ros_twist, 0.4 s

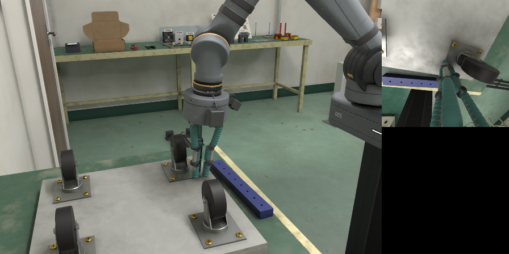R 534 -36 825, 8 -6 -100, 87 -48 10, 14. Base. Camera 754 651 1215, -26 -90 -36, -96 29 -2

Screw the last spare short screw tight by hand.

twist: {linear: {x: 0.016, y: 0.010, z: 0.000}, angular: {x: -0.01, y: 0.00, z: -2.12}}
gripper: {position: 0.000}
cmd_vel: {linear: {x: 0.000, y: 0.000}, angular: {z: 0.000}}
